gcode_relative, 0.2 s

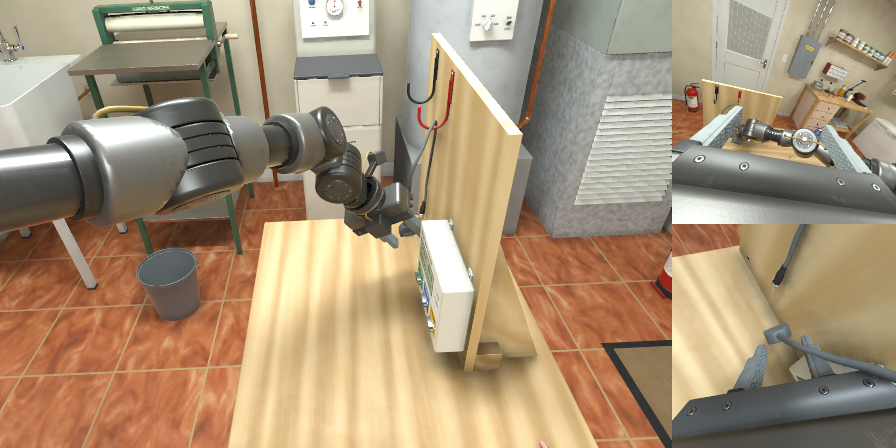R 805 -160 94, 59 -18 -79, 48 -70 52, 48. L 437 60 611, 59 -79 -17, -78 -61 13, 110. Camera 295 -626 619, 49 65 -59, 78 -62 -4

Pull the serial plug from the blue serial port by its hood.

T1 G91 G1 X-8.2 Y3.3 Z6.7
